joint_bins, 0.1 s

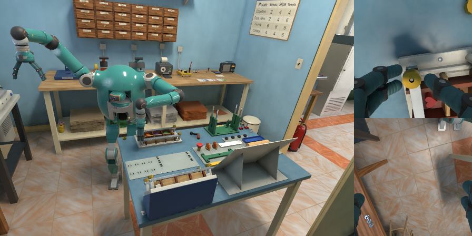R joints 29 144 -8 78 -38 101 85, 373 -481 407, 0 0 -100, 0 100 0, 126, tips 0 -75 146, 12 74 147, -12 74 147. L joints 95 57 -66 100 -93 91 -116, 511 149 76, 1 -1 -100, -100 -1 -1, 29, tips 0 24 146, 12 -22 147, -12 -22 147. Torso joints 419. Base. Camera 1650 128 805, -87 19 -45, 17 98 9

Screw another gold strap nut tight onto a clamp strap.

128 128 128 128 128 128 128 255 128 128 128 128 128 128 128 128 128 128 127 129 127 127 129 171 60 128 128 128 128 128 128 128 128 128 128 128 128 128
